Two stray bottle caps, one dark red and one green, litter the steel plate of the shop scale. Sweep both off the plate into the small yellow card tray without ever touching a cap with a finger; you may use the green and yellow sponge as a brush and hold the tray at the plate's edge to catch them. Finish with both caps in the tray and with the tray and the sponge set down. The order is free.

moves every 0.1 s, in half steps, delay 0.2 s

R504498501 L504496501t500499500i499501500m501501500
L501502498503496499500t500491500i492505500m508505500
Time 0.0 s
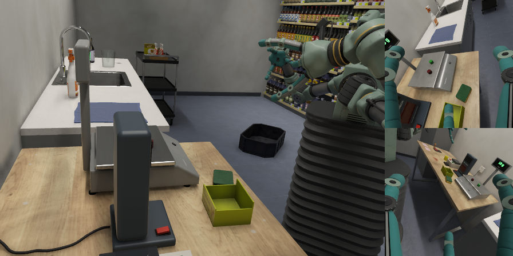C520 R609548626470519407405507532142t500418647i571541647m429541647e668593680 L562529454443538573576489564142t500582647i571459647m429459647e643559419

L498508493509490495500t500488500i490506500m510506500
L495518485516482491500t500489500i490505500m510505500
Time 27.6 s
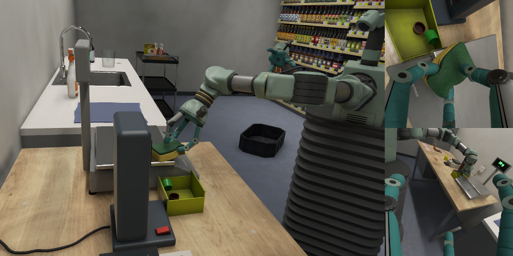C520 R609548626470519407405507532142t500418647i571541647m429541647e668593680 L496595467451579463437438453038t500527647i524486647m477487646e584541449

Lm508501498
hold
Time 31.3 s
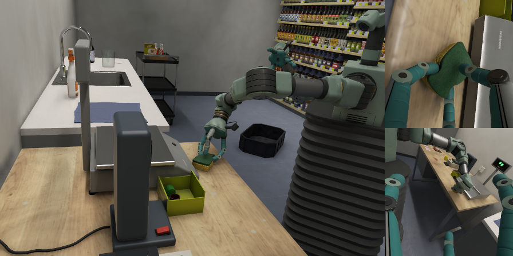C520 R609548627470519407405507532142t500418647i571541647m429541647e668593680 L526622510472569434473428436038t500527647i524487647m476487646e561547489

Lt500521500i513487499m486487499
Lt500525499i522482498m478482498
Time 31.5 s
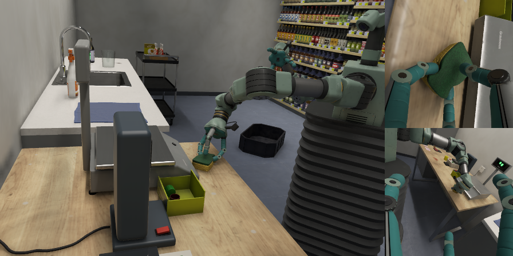C520 R609548627470519407405507532142t500418647i571541647m429541647e668593680 L526622510472569434473428436047t500532647i526484647m473484646e561547489

Lt500519500i523483498m477483498
Li520486497m481488498
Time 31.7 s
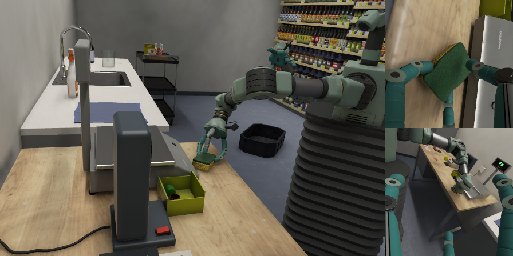C520 R609548627470519407405507532142t500418647i571541647m429541647e668593680 L526622510472569434473428436084t500551647i541472646m459472645e561547489

Lt500504500i508499500m493500501
L503498499i502502502m499503502
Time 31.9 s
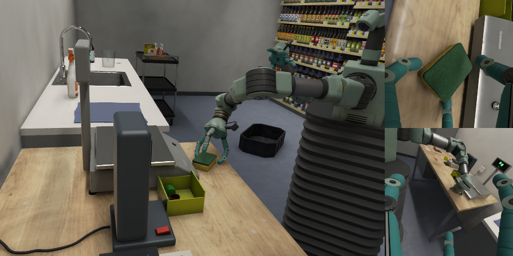C520 R609548627470519407405507532142t500418647i571541647m429541647e668593680 L526622510472569434473428436102t500557647i550467645m449467645e561547489

L503494499i499504502m502504502
L503472503i498503502m503503501
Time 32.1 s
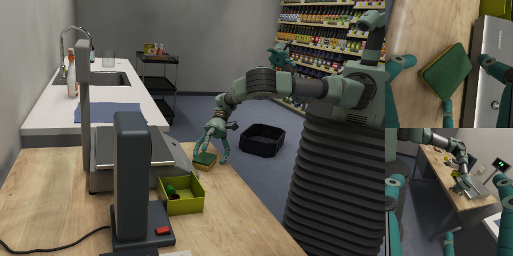C520 R609548627470519407405507532142t500418647i571541647m429541647e668593680 L526622510472569434473428436105t500558647i553468645m447468645e561547489

L505444509i498502501
L510420517
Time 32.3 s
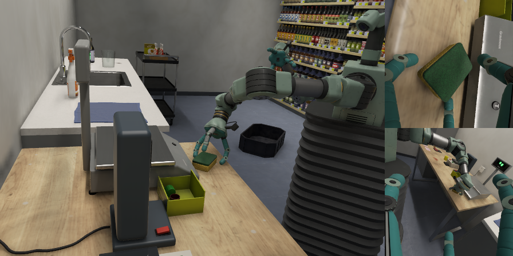C520 R609548627470519407405507532142t500418647i571541647m429541647e668593680 L526620510472569434473428436102t500558647i551470647m449470646e561546489

L516408526
L521398540
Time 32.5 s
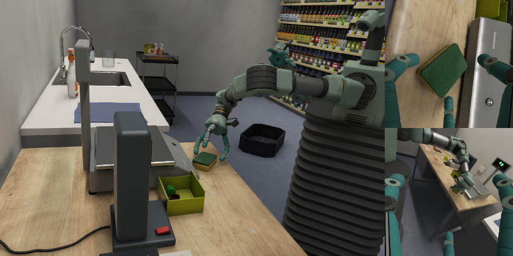C520 R609548627470519407405507532142t500418647i571541647m429541647e668593680 L527613512471569434473428436101t500558647i551471647m450471646e562542489

L521394549e507418548
L522408547e509422549
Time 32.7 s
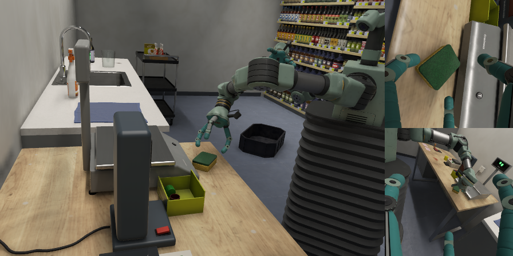C520 R609548627470519407405507532142t500418647i571541647m429541647e668593680 L528607514471569434473428436101t500558647i551471647m450471646e562536491

L518430537
L513460520
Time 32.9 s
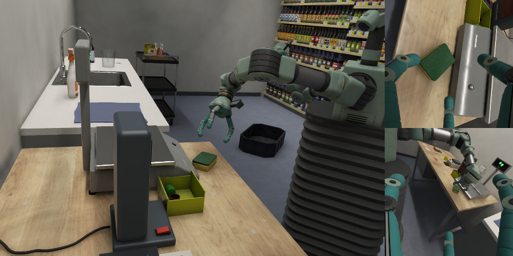C520 R609548627470519406405507532142t500418647i571541647m429541647e668593680 L530596520471569434473428436101t500558647i550471647m450471646e563529495

hold
L503494499
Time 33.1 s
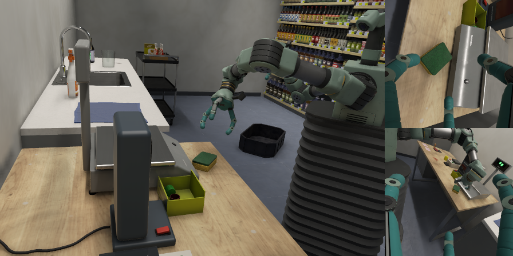C520 R609548627470519406405507532142t500418647i571541647m429541647e668593680 L531593522471569434473428436101t500558647i550471647m450471646e564525497

hold
hold
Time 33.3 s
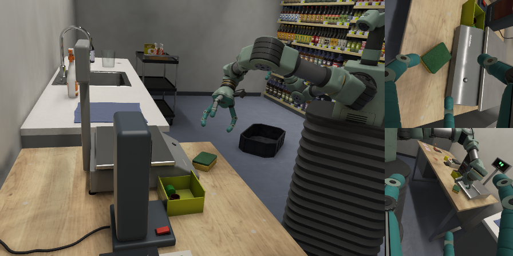C520 R609548627470519407405507532142t500418647i571541647m429541647e668593680 L531593521471569434473428436101t500558647i550471647m450471646e564525497

hold
hold
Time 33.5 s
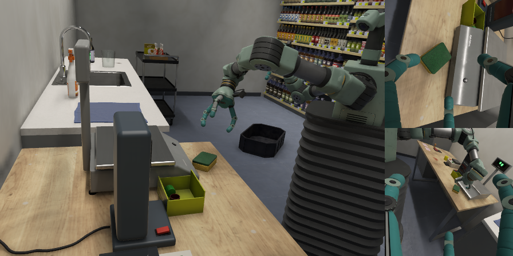C520 R609548627470519407405507532142t500418647i571541647m429541647e668593680 L531593521472569434473428436101t500558647i550471647m450471646e564525497

hold
hold
